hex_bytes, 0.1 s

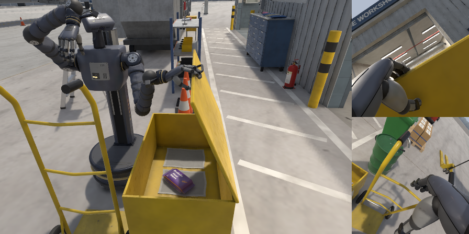R -459 228 1009, 0 100 0, -8 0 -100, 96, tips 15 -12 123, 21 106 124, 4 106 125, -13 107 122, -28 104 102. L 76 336 920, 84 48 -26, -47 88 10, 51, tips 15 -14 124, 21 -80 126, 4 -80 125, -12 -80 122, -28 -81 109. Camera 1397, -1 48 87, 100 2 0

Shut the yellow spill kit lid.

7F97FC80280080080000080080080080080080080080080080080080080080080083A8F375182F7D082878D8008008008008008008008008008008008008007E7800
